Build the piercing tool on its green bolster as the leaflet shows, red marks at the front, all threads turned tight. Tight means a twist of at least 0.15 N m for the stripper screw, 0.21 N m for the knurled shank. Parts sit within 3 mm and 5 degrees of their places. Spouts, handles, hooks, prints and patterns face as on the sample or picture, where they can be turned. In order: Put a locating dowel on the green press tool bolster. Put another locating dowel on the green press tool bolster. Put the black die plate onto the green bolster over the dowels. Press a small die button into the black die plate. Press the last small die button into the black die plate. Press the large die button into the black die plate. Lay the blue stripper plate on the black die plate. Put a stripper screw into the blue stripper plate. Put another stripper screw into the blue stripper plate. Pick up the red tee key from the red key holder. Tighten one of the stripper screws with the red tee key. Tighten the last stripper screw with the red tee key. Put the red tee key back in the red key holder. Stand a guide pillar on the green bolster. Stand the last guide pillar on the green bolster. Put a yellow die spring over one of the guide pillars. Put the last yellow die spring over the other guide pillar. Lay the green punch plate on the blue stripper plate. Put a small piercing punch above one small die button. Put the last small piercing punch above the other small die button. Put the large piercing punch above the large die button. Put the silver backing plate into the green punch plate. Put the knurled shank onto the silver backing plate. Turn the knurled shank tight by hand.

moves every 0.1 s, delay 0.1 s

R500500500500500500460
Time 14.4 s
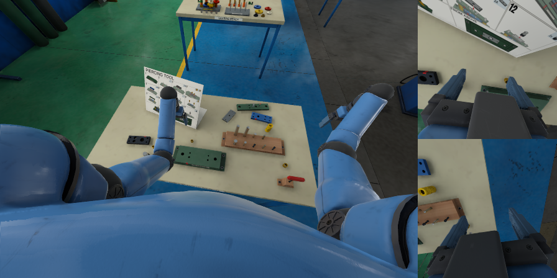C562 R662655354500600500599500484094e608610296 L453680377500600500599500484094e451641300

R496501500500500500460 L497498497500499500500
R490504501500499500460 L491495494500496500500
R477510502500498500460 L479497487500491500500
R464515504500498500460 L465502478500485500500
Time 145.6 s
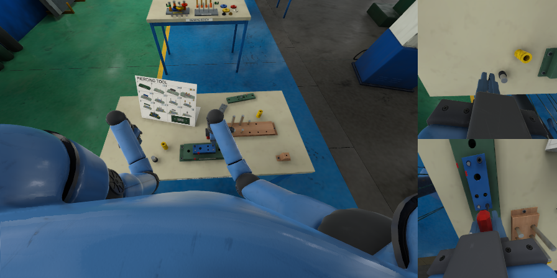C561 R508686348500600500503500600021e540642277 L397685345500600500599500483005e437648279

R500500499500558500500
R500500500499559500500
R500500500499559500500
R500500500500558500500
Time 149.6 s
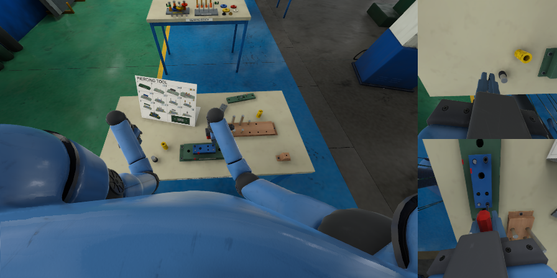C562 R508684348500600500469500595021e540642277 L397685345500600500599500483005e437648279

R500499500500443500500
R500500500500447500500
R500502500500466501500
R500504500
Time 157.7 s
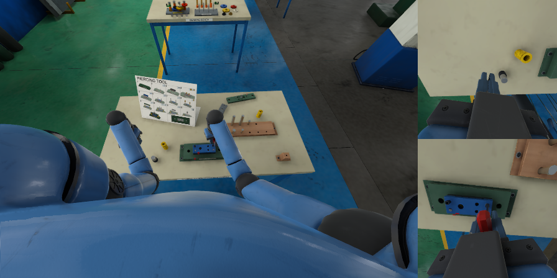C561 R507686348500600500597500523021e540642276 L397685345500600500599500483005e437648279

R500500500500559500500
R500500500500558500500
R500500500500558500500
R500500500500559500500
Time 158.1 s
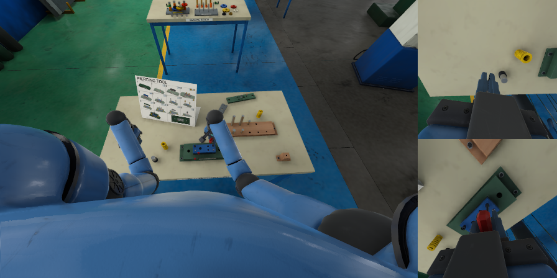C562 R507686348500600500579500439021e540642276 L397685345500600500599500483005e437648279

R500500500500559500500
R500500501500559500500
R501500500500559500500
R501500500500559500500
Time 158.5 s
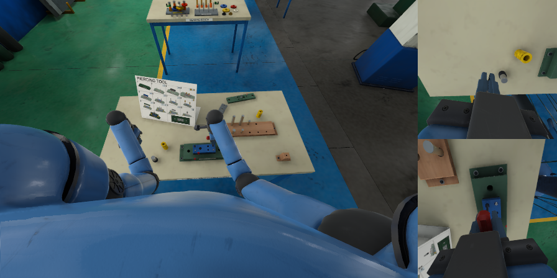C561 R507687348500600500502500400021e540642277 L397685345500600500599500483005e437648279

R501500500499559500500
R501499500499553499500
R501495500500527499500
R500491500500497500500
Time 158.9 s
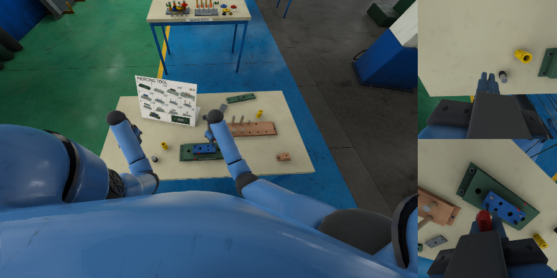C562 R507687348500600500426499433021e540642277 L397685345500600500599500483005e437648279

R500492500500469500500
R500497499500451500500
R500499499500444500500
R500499499500443500500
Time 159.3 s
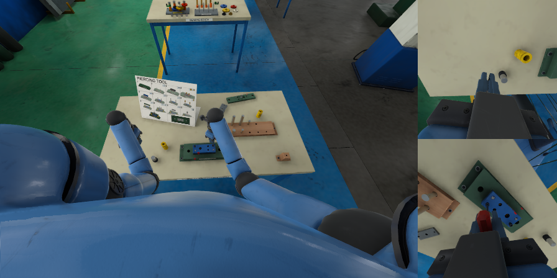C561 R507684348500600500454500411021e540642277 L397685345500600500599500483005e437648279

R499500500500442500500
R499500499500443500500
R500499499500443500500
R501499499500442500500
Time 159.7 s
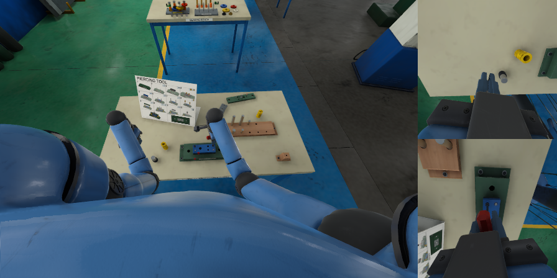C562 R507684348500600500538500408021e540642277 L397685345500600500599500483005e437648279

R501500499500443501500
R500500500500443501500
R500500500500443500500
R501499500500443500500
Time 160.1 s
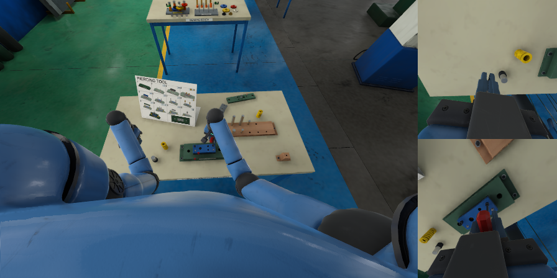C561 R507684348499600500595500470021e540642277 L397685345500600500599500483005e437648279

R501499500500442500500
R501499500501442500500
R500500499501443500500
R500500499500442500500
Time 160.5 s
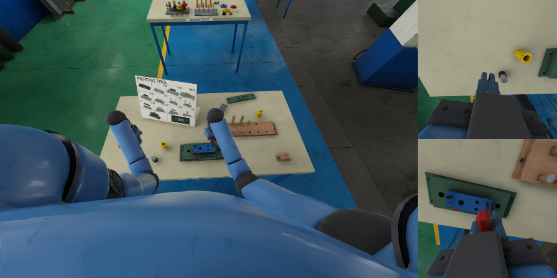C562 R508684348500600500584500554021e540642277 L397685345500600500599500483005e437648279

R500499500500442500500
R501499501500443500500
R501500501500443500500
R500500500500443500500
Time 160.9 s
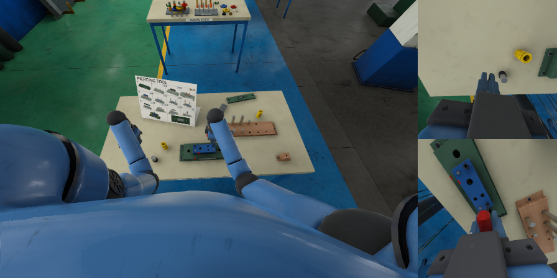C561 R508684348500600500513500599021e540642277 L397685345500600500599500483005e437648279

R500499500501442500500
R500499500501442500500
R500500500500443500500
R500500500500447500500
